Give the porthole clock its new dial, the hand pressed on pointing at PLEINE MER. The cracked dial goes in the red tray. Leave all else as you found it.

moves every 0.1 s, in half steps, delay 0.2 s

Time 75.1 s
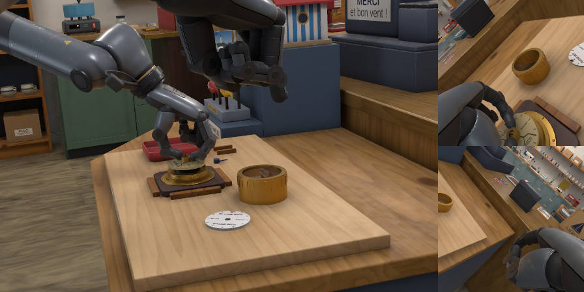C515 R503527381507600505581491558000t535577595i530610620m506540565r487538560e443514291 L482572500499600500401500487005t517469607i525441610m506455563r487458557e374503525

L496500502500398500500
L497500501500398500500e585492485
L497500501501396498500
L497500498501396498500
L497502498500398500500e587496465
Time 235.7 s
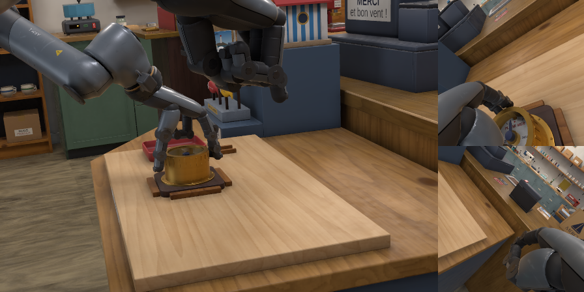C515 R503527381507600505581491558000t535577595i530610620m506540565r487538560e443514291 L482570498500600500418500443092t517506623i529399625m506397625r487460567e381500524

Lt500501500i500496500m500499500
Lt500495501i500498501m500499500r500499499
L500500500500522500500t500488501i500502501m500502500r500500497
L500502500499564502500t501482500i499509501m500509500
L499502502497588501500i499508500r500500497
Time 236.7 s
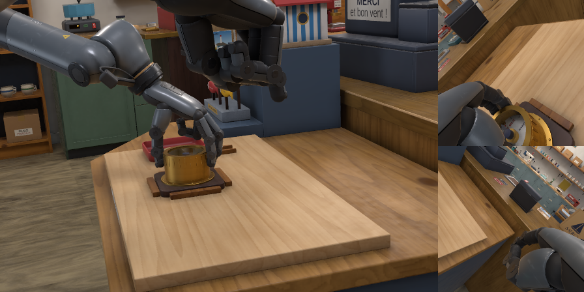C515 R503526381507600505581491558000t535577595i530610620m506540565r487538560e443514291 L481570498499600501401499515072t521495624i528407625m506407625r487460561e373501524

L502502501499578502500i500506501r500499498
L501502498499586502500e556514500
L502500497497594501500
L502502497497602501500t498485500i500506500r500499499
L504502498498606499500
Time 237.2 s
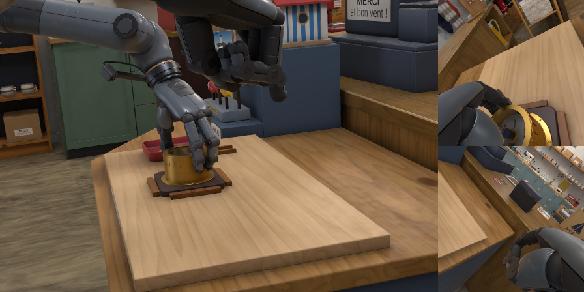C515 R503527381507600505581491558000t535577595i530610620m506540565r487538560e443514291 L481571499499600501437499577072t517496624i528408625m506407624r487459558e381502524

L502502497499606502500
L505502496499606502500t496484500i500503501r500499499e597522468
L504504493499606502500
R500500496 L502502492501584503500
L500502493501542503500
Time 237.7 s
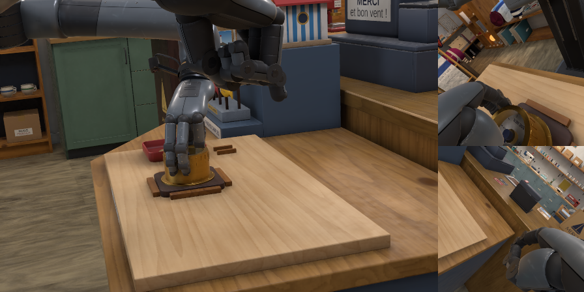C515 R503526381507600505581491558000t535577595i530610620m506540565r487538560e443514291 L482572499501600500537500593073t518498624i528408626m506408624r486457557e408509518

R498498499 L498500496t496483500i501504500m500503500
Li501504500
R498500499 Li501504500
L499500495502510501500i501504500
L499500495502524501500e516498488
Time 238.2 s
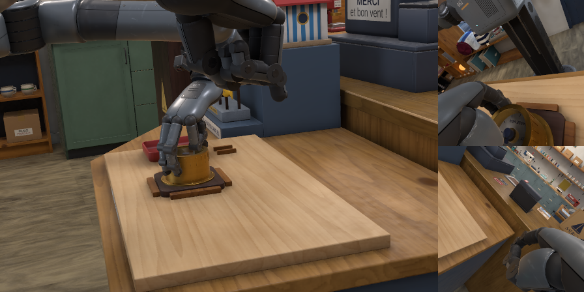C515 R503526381507600505581491558000t535577595i530610620m506540565r487538560e443514291 L482572499500600500552500585073t517497624i528408625m506409624r486457556e413511516

L499500495500526500500
L500500493500516500500
hold
Li501504501
Li501504501
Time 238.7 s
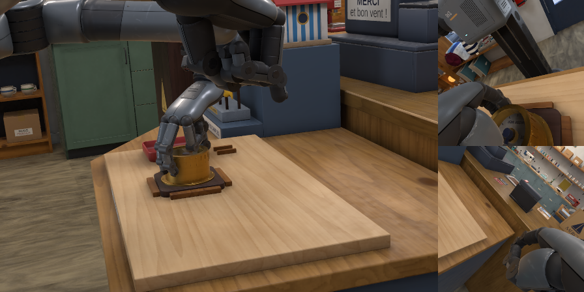C515 R503527381507600505581491558000t535577595i530610620m506540565r487538560e443514291 L482572499500600499563500578073t516497624i528408625m506409624r486457556e415511514

Lt499491500i500502500m500502500
Lt501500500i500500499m500500501
Lt500501500i500499500m500499500
L499500495502502501500t500501500i500498500m500498500
L499500497t499501500i500497500m500497499
Li500497500m500496500
Lt500507500i501494500m500491500r500501504
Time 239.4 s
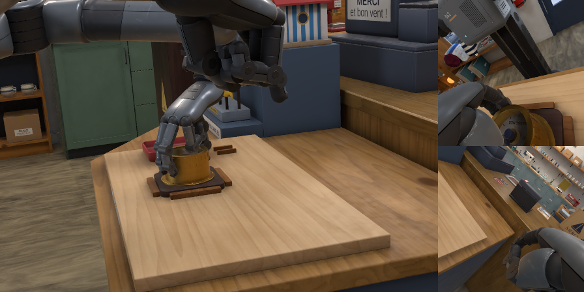C515 R503527381507600505581491558000t535577595i530610620m506540565r487538560e443514291 L482572498500600499564501577078t517502623i528407625m506407625r486457556e415511514

Lt500511498i501492499m500489500r500501505
Lt500511497i501493499r500501505
Lt501506498m500496500r500501505
Lt500501500i500498500r500501505
Lt500498501r500501504
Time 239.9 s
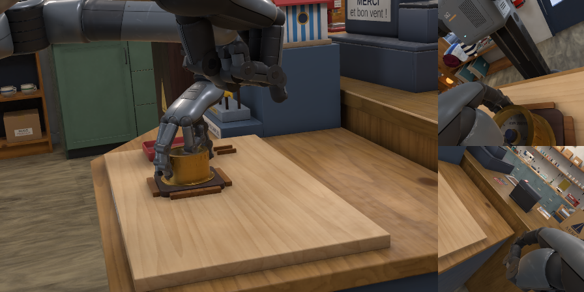C515 R503527381507600505581491558000t535577595i530610620m506540565r487538560e443514291 L482572498500600500564500577096t516512621i529397624m506395624r487458561e415511514

hold
Lt500498501
Lr500500501
hold
hold
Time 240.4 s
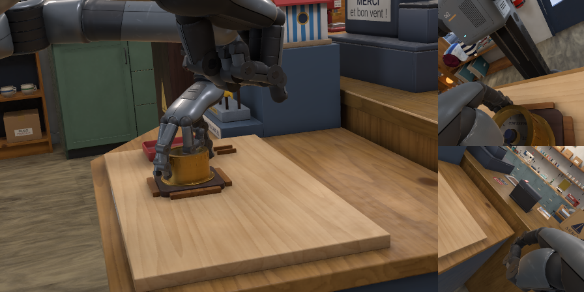C515 R503527381507600505581491558000t535577595i530610620m506540565r487538560e443514291 L482572498500600500564500577096t517511622i529396624m506395625r487460566e415511514

hold
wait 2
L500498500500478500500
L500498500500440500500
L497498501500414500500e440482532
L496498502500406500500
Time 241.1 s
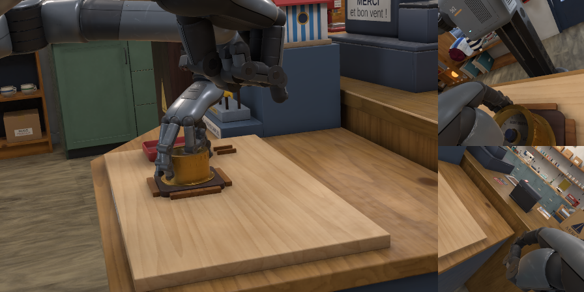C515 R503527381507600505581491558000t535577595i530610620m506540565r487538560e443514291 L482572498500600500554500584096t517511622i529396624m506395625r487460567e414511515

L497496501501406498500
L498496499501406498500
L500498500500404500500e414476517
L499498502500404500500
L499498502501408498500
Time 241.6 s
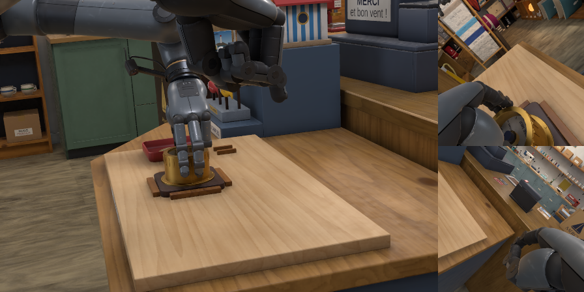C515 R503527381507600505581491558000t535577595i530610620m506540565r487538560e443514291 L482571498499600501469499595096t517511622i529396624m506395625r487460567e394506523

L497498501501414498500
L498498499501420498500
L501498498501424498500
L501496498501426498500
L501498498501426498500
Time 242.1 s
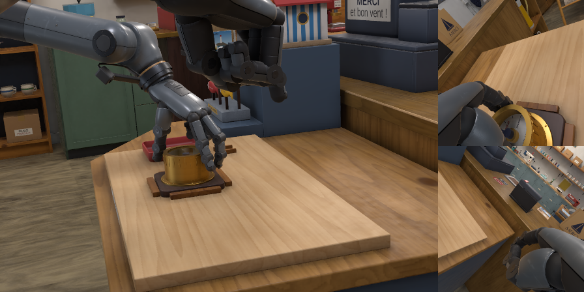C515 R503527381507600505581491558000t535577595i530610620m506540565r487538560e443514291 L482571499499600500409499542096t517511622i529396624m506395625r487460567e376502524

L498498499501422498500
L500498500501416498500e516498500
L503496499501410498500
L503496499501418498500
L500498500501454498500
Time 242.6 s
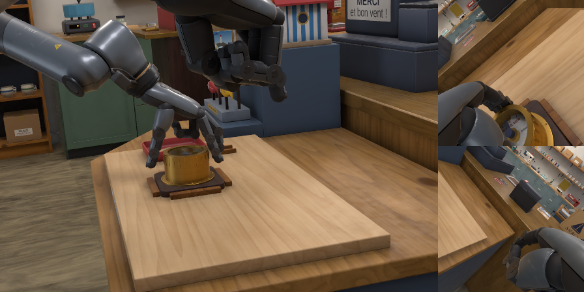C515 R503526381507600505581491558000t535577595i530610620m506540565r487538560e443514291 L481570498499600500405499470096t517511622i529396624m506395625r487460567e374503525

L500500500501486498500
hold
hold
Lt500497501i500504501m500504500
L500500500499500502500t500491501i499509501m500510500
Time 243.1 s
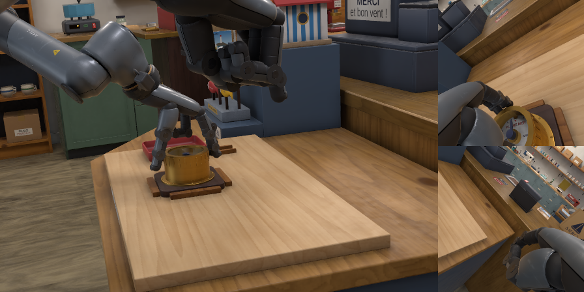C515 R503526381507600505581491558000t535577595i530610620m506540565r487538560e443514291 L482570498500600500418500443096t517511622i529396624m506395625r487460567e380503524

Lt500488501i499513500m500512500
L500500500t500488500i499510499m500512500
Lt500499500i500498500m500501500
L500500500500508500500t500498501i500498501m500500501r500500499
L498500499500544500500t500492502i500502501m500502500r500500497
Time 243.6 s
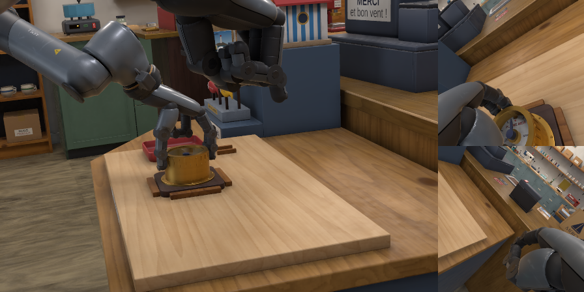C515 R503527381507600505581491558000t535577595i530610620m506540565r487538560e443514291 L482570498499600500418499443076t517499624i528407625m506407625r487460567e381503524

L498502499499580502500t501482500i499511500m500510499
L499502502498590499500r500500497
L501502503498584499500t499486499m500510499r500500497
L500502500498578499500t497486500r500500497
L501502498500576500500t495486500r500500497
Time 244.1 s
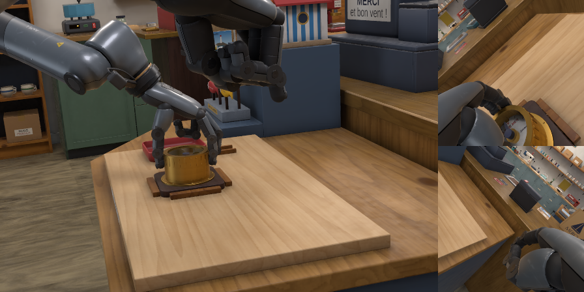C515 R503526381507600505581491558000t535577595i530610620m506540565r487538560e443514291 L482571499499600500400499502072t520496624i528408625m506408624r487459563e373503525

L500502500499576502500i500507501r500500497e527490497
L498502499499580502500
L500500500498584499500t495485500i500506501m500508500r500499497
L499502497497586501500
L501502498497594501500
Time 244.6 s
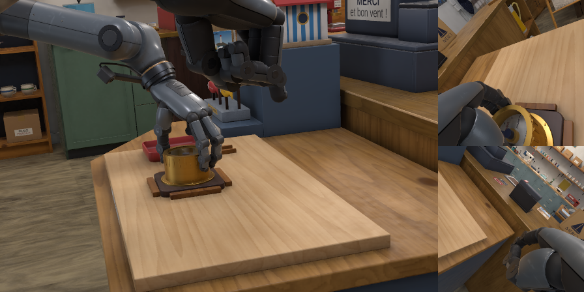C515 R503527381507600505581491558000t535577595i530610620m506540565r487538560e443514291 L482571499499600501421499561072t519497624i528408625m506408624r487459559e377501524

L500502496497604501500i500506500r500499499
L502502497497606501500
L504502498500606500500
L502504497500608500500
L500502496499600502500e582518462
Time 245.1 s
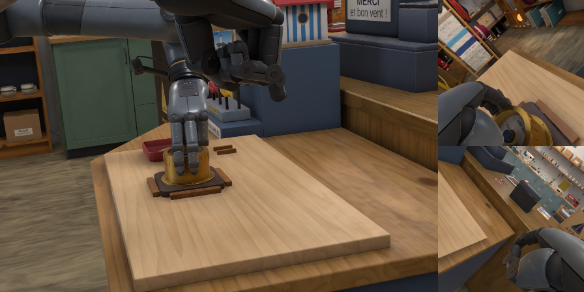C515 R503526381507600505581491558000t535577595i530610620m506540565r487538560e443514291 L482571499500600499499501600072t518497624i528409625m506409625r487458557e397507522

L500502496501564503500
hold
hold
hold
L498500496502518501500
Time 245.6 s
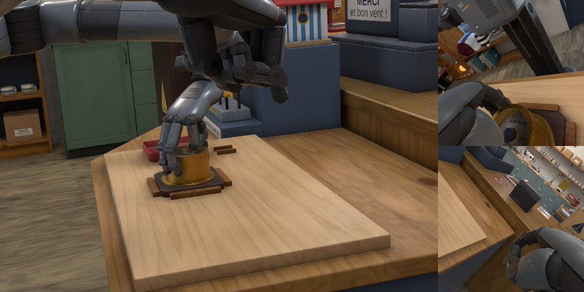C515 R503527381507600505581491558000t535577595i530610620m506540565r487538560e443514291 L482572498500600499553501585072t518498624i528409625m506410625r486458557e413511516

L498500496502530501500t495484500i501505501m500505500r500499500
L499500495503522499500
L500500496
L499500497502506501500
L498500496
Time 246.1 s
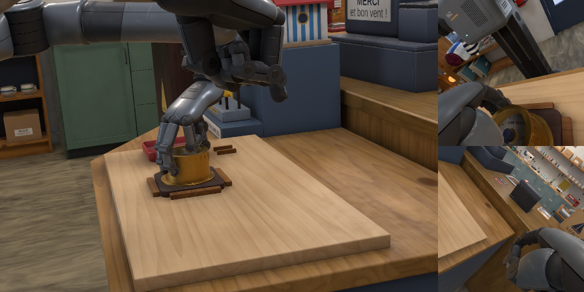C515 R503527381507600505581491558000t535577595i530610620m506540565r487538560e443514291 L482572499500600499563501578073t516498624i528409625m506410625r486457557e415512514

hold
Lt498488500i501504500m500504499
Lt499496500i500501500m500501500
Lt500501500i500499500m500499500
Lt500501500i500498500m500498500
Lt500501500i500497500m500497500
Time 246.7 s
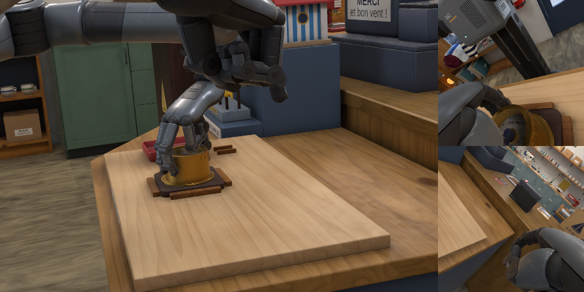C515 R503527381507600505581491558000t535577595i530610620m506540565r487538560e443514291 L482572498499600499564501577074t516500624i528409625m506410625r486457557e415512514

Lt500501500i500497500m500497500
Lt500504500i501494500m500493500r500501501
Lt501510498i501492499m500488500r500501505
Lt501511498i501492499
Lt501507499r500501505
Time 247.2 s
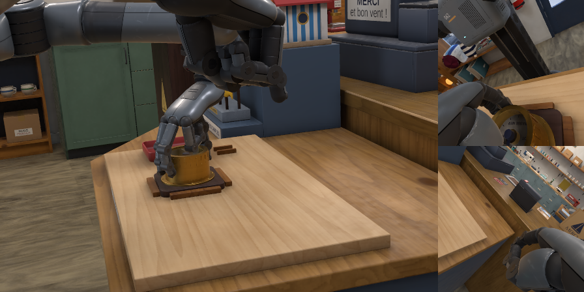C515 R503527381507600505581491558000t535577595i530610620m506540565r487538560e443514291 L482572498499600500565501576088t516506623i528401625m506402625r487458558e415512514

Lt500501500r500501505
Li500499500
Lr500501503
Lr500501502
L500500500500492500500t501498501
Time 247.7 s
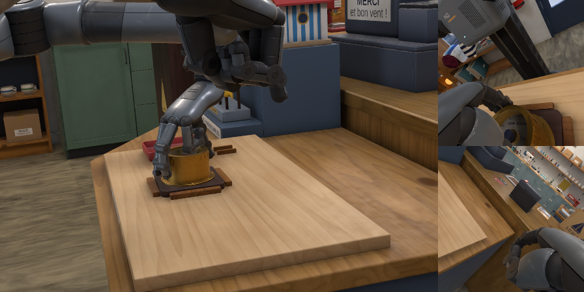C515 R503527381507600505581491558000t535577595i530610620m506540565r487538560e443514291 L482572498499600500565501576096t516513622i529396624m506395625r487459565e415512514

L500500500500460500500
L498498499500424500500e446484529
L496496502503408499500
L496496502503404499500
L497498501500404500500
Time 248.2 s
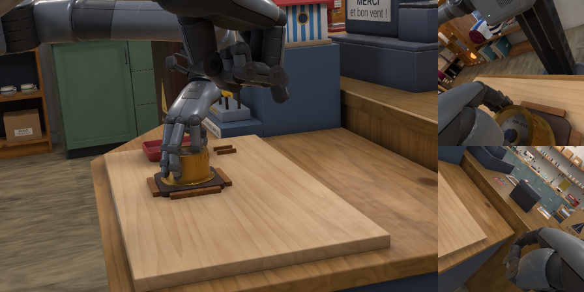C515 R503527381507600505581491558000t535577595i530610620m506540565r487538560e443514291 L482572498499600500531500595096t517511623i529395624m506395625r487460567e410510517

L500498500500406500500e415476520
L500498500501404498500t500501500
L499498502501404498500
L499498502501412498500
L499498502501418498500
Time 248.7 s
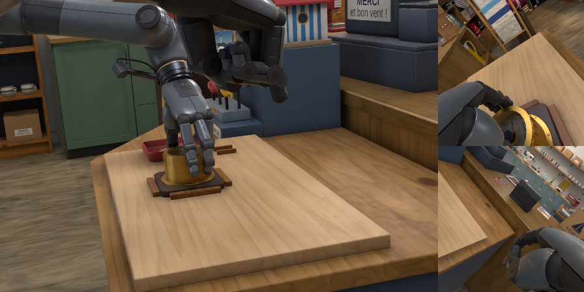C515 R503527381507600505581491558000t535577595i530610620m506540565r487538560e443514291 L482571498498600501438498578096t517511622i529395624m506395625r487460567e384504524

L500498500501420498500
L500498500501422498500
L498498499501424498500
L498498499501422498500
L501498498501418498500e509498501
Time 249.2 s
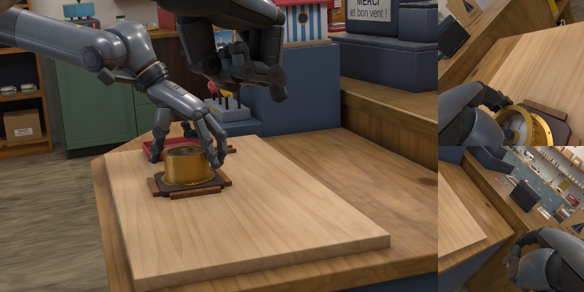C515 R503527381507600505581491558000t535577595i530610620m506540565r487538560e443514291 L482570499498600500401499515096t517511622i529395624m506395625r487460567e373503525

L503496499501414498500
L503496499503412499500
L500498500503438499500
L500498500501474498500
hold
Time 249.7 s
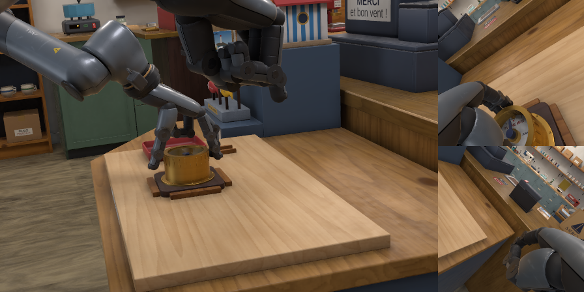C515 R503527381507600505581491558000t535577595i530610620m506540565r487538560e443514291 L482570498499600500414499448096t517511622i529395624m506395625r487460567e378503525

hold
L500502500t500496501i500502500m500501500
Lt500491501i499507501m500507500
Lt500487501i499512500m500512500
L500500500i499512500m500512500
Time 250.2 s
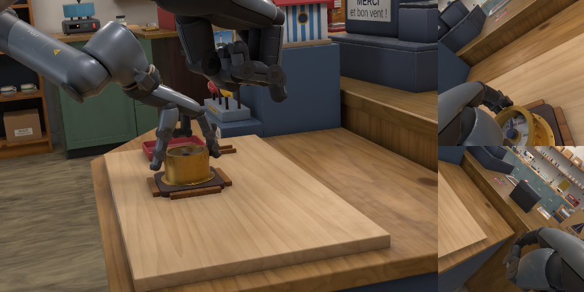C515 R503527381507600505581491558000t535577595i530610620m506540565r487538560e443514291 L482570498500600500417500444096t517510623i529397624m506396625r487460567e380503525

Lt500501501i500504500m500501500
L503502502500506500500t500498501i500499501m500499500r500500499
L500502500499544502500t500495501i500501501m500501500r500500497
L498502499499580502500t500483502i499508501m500509500
L497500501498590499500t500484501r500500497
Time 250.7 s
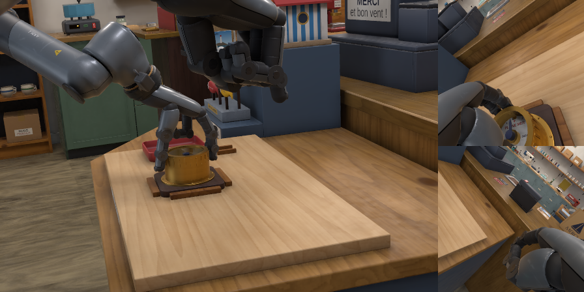C515 R503527381507600505581491558000t535577595i530610620m506540565r487538560e443514291 L482570498499600500414499449083t517505624i528405625m506404625r487460566e380503525

L499500502498586499500r500500497
L502504501498580499500t499491500i500507500r500500497
L500504500498576499500t497492500i500508500r500500497
L500502500497576501500t496489500i500508500m500508499r500500497e527490497
L500502500499580502500
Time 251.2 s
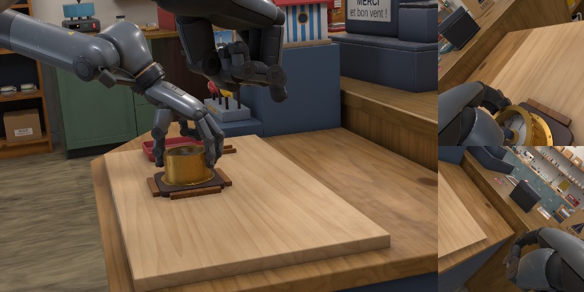C515 R503527381507600505581491558000t535577595i530610620m506540565r487538560e443514291 L482571498499600500403499524073t519497625i528408625m506408625r487460561e373503525

L501502498500584500500r500499498e551508500
L499502497498590499500
L501502498497598501500
L501502498499604502500t497487500m500506500r500499499
L501502498499608502500
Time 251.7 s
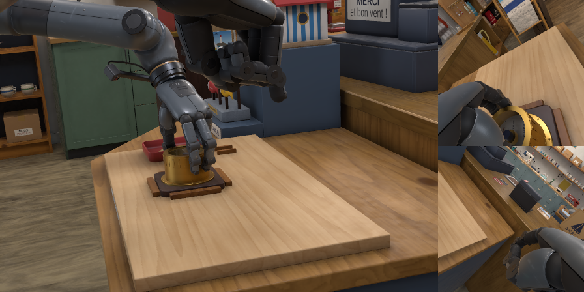C515 R503526381508600505581491558000t535577595i530610620m506540565r487538560e443514291 L482571498500600500456500590072t518498625i528410625m506409624r487459558e388505524

L502502497499608502500
L502504497501606503500t496487501r500499499e593524464
L502504497501594503500
L500500496502554501500
L499500497502518501500
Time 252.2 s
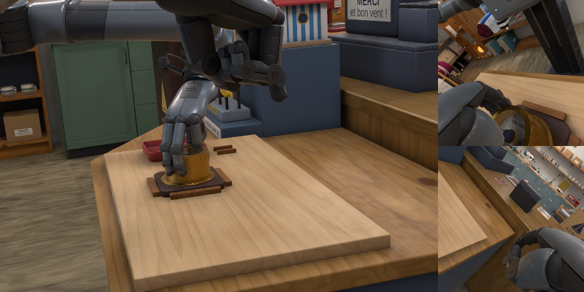C515 R503527381507600505581491558000t535577595i530610620m506540565r487538560e443514291 L482572499500600499540501592073t518499624i527410625m506410625r486458557e407511519

hold
hold
L499500497503518502500
L499500497502530501500e517498487
L500500496502524501500
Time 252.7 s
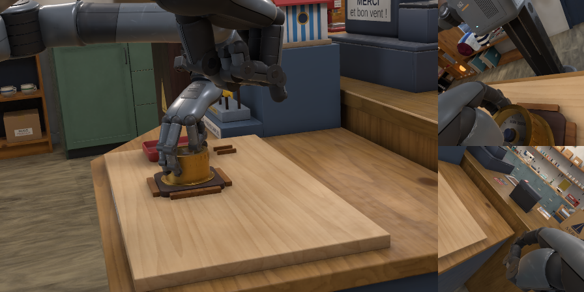C515 R503527381507600505581491558000t535577595i530610620m506540565r487538560e443514291 L482572498500600499554501584073t518499624i527410625m506410625r486457556e412513516

L500500496
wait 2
Lt498489501i500504501m500503500
Lt499496500i500501500m500501500
L497500498503502499500t500501500i500499500m500499500
Lt500501500i500499500m500499500
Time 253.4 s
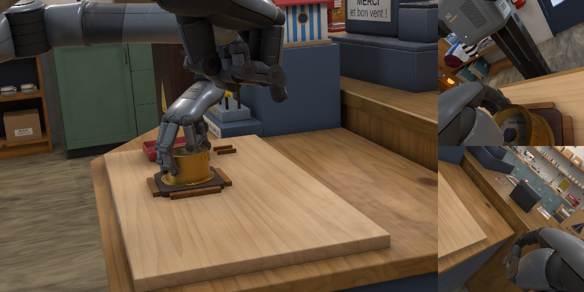C515 R503527381507600505581491558000t535577595i530610620m506540565r487538560e443514291 L482572498499600499564501577074t517500624i528409625m506410625r486457556e415512514

L498500499t500501501i500498500m500498500
Lt500501501i500497500m500497500
Lt500504500i501493500m500492500r500501502
Lt500507498i501488499m500485500r500501505
Lt500507498i501489499r500503506
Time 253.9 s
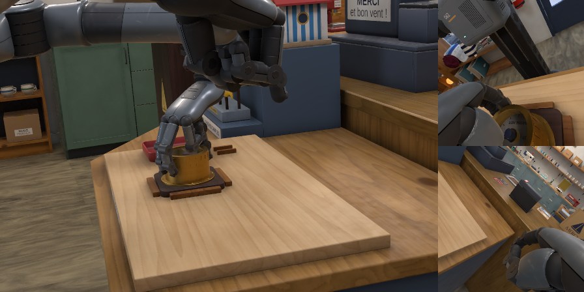C515 R503527381507600505581491558000t535577595i530610620m506540565r487538560e443514291 L482572498500600499564501576085t517507624i528405625m506406625r486457557e415512514

Lt500507498r500502506
Lt500503499r500501505
Lt501500500r500500504
Lt500499501
L500496500
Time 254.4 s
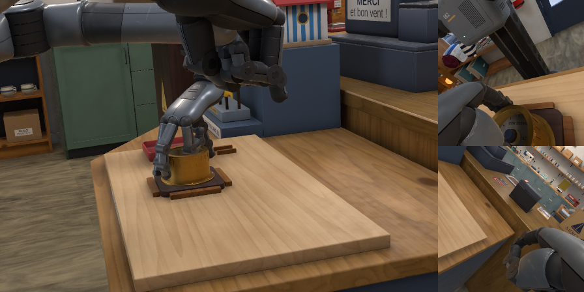C515 R503527381507600505581491558000t535577595i530610620m506540565r487538560e443514291 L482572498500600500565500576096t517514621i529395624m506394625r487460565e415512514

L500492500
L500480500
L500462500
L498436499
L494418494500496500500e489466498
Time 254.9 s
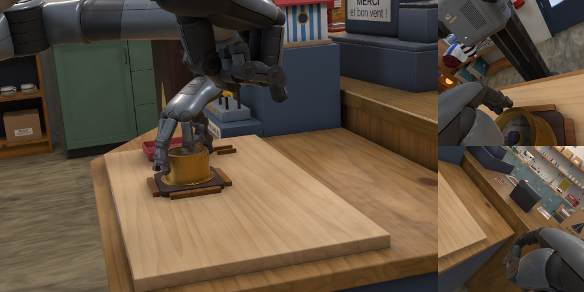C515 R503527381507600505581491558000t535577595i530610620m506540565r487538560e443514291 L482567498500600500564500576096t517513622i529396624m506393625r487460566e415511514

L486422488500476500500
L479436481500452500500
L470446476500436500500
L465448473500430500500
L462450469499426502500e405470524
